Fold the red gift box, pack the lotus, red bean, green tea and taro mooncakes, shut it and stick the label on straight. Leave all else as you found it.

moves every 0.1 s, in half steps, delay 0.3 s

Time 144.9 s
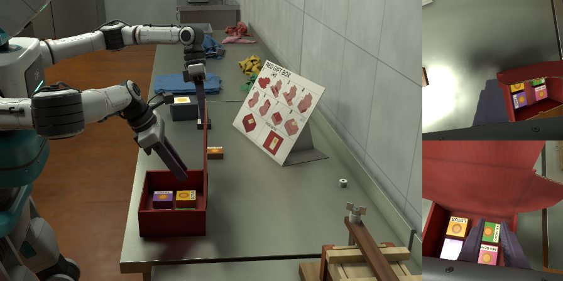C523 R480645537548587514506513401020e428574456 L494636603514593466498466406000e418580660

R508404494525492524500
R514406496525492522500e500486504
R520412502525492522500e511484517
R528420510525492522500
R542444523523492523500
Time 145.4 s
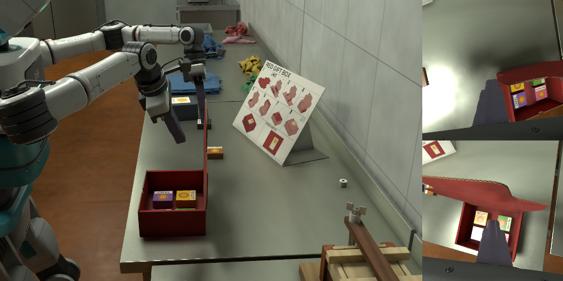C523 R480618533527589538508537407000e420571447 L494636603514593466498466406000e418580660

R552470537522492521500
R555490542519494518500
R549500538514496513500
R529504522509500507500
hold
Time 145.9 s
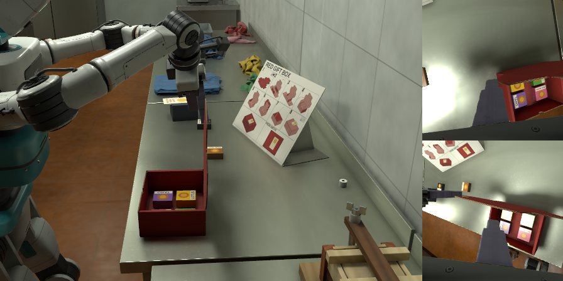C523 R489600538504581559505558419000e428569458 L494636603515593466498466406000e418580661

hold
hold
hold
hold
R502498499
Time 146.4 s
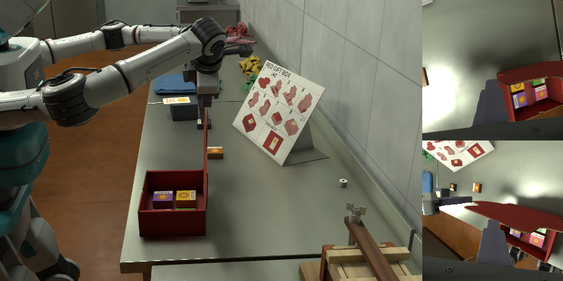C523 R496600543498576565502565424000e434571466 L494636603515593466498466406000e418580660

hold
hold
hold
R503518501
R501534502500498500500
R492536501
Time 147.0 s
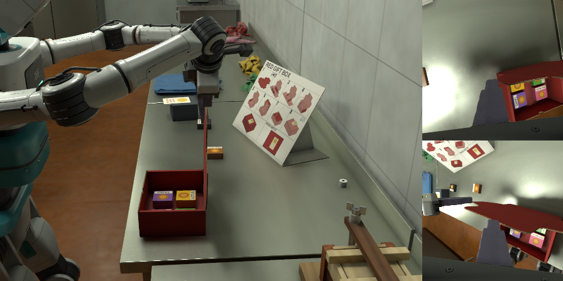C523 R496600543498577564502564424000e434571466 L494636603514593466498466406000e418580660

R482528499
R473520498
R469526498
R462536497e478508464
R455546495
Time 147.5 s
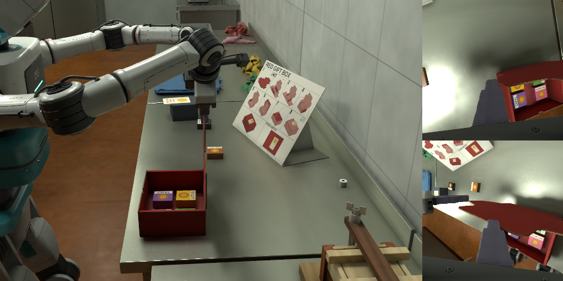C523 R494605543498576565503565424000e433574463 L494636603515593466498466406000e418580660

R455564497
R462578497
R475594498
R486576497
R497566497
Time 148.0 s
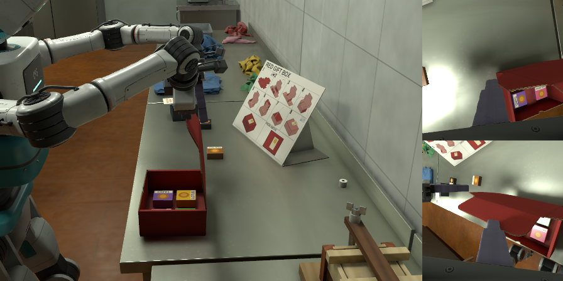C523 R482611543499575566504566425000e427576453 L493636603515593466498466406000e418580660

R512564497
R525558498e512512512
R526542500
R504502498
R477464497
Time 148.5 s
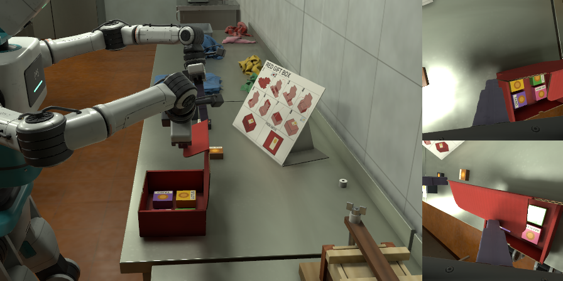C523 R481630543497576565503565424000e425584450 L494636603515593466498466406000e418580661

R475426498
R483406496
R494410496
R501428487497500499500
R506458458492500497500e489474494
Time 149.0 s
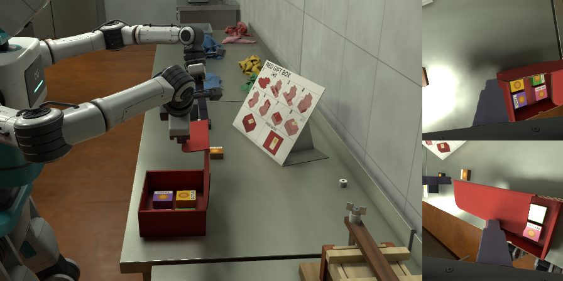C523 R479622542498576564503565424000e425582450 L494636603515593466498466406000e418580660

R510484426490500496500e479484481
R512500404487500495500e473496472
R517506395484502494500e476500475
R526516398484502494500e481500482
R538532404483500492500
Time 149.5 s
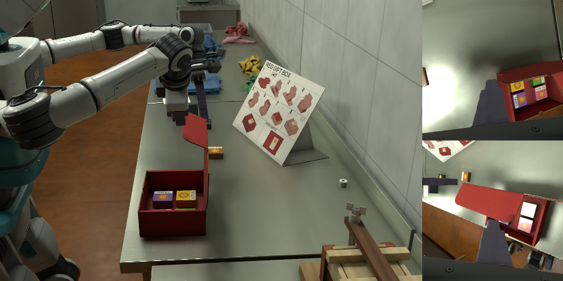C523 R480609530500580560504560420000e422575448 L494636603514593466498466406000e418580660

R550548418482500493500
R554560434482502494500
R548572460483502492500
R539580484483502492500
R525576507484502494500
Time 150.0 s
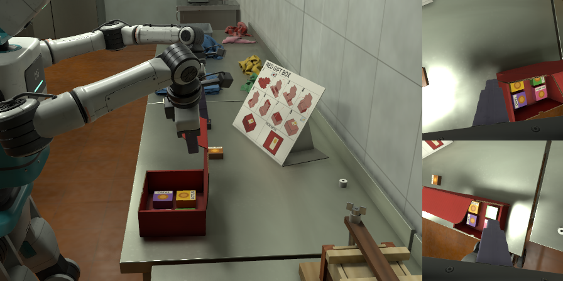C523 R490617504506588547507546412000e418576444 L494636603515593466498466406000e418580661

R514564522489502494500
R505536517494500496500
R500512504e503494503
R500500500
hold
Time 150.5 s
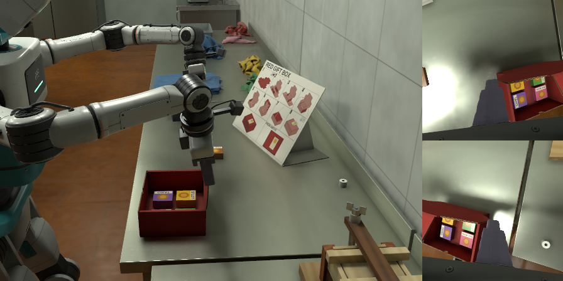C523 R497636504512593535508534406000e422581447 L494636603514593466498466406000e418580661

R501500502 L499500498
R497500514 L500500485
R493502525500502500500 L499502472
R486504523 L491504473
R477506518 L481506482
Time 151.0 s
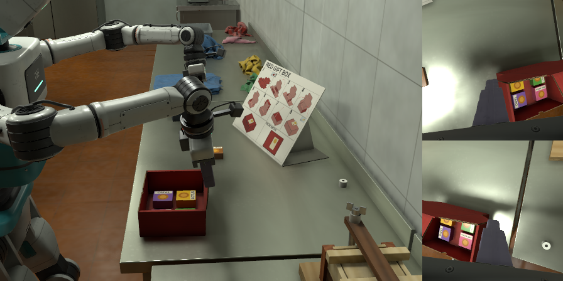C523 R497637504512593535508534406000e422580447 L494636603514593466498466406000e418580660

R471506519 L474506480e490494513
R468506522 L468508476
R460506530 L461508469
R452506540 L452508459
R450508551 L451508447
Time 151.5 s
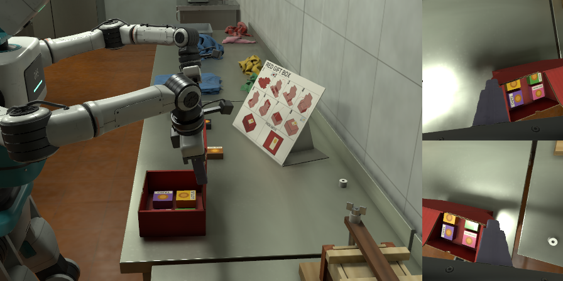C523 R493637508513593534507533406000e421580446 L491637599515593467499467406000e417579661

R458508555 L461508443
R471504556 L473504442
R483502546 L483502451e511490480
R497502503 L496502495
R509500459 L507500543
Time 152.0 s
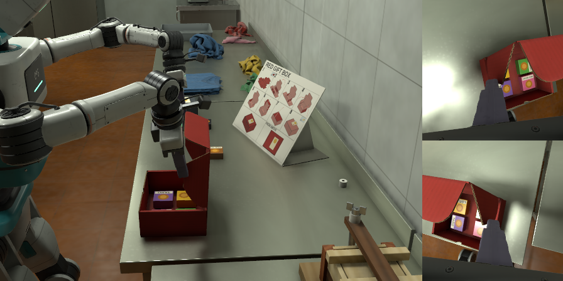C523 R480637519513593534507533406000e418580443 L478637587515593467498467406000e416578663

R520498435e479500481 L517496567499500503500
R530494433500502504500 L526494567499498503500
R542490456501508513500 L532490541499488509500
R548490484500514520500 L536488509498478516500
R548490501499516522500 L537486491497472519500
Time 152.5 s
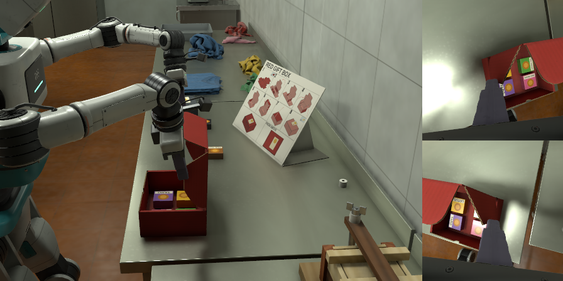C523 R482637513512593535507534406000e417580442 L480637593514593466499466406000e415578665

R540490507500516522500 L535486485499470518500
R522494506 L534484483499472518500
R507498501499504503500 L535486481497472519500
L533486482497472519500
L529488486500476515540
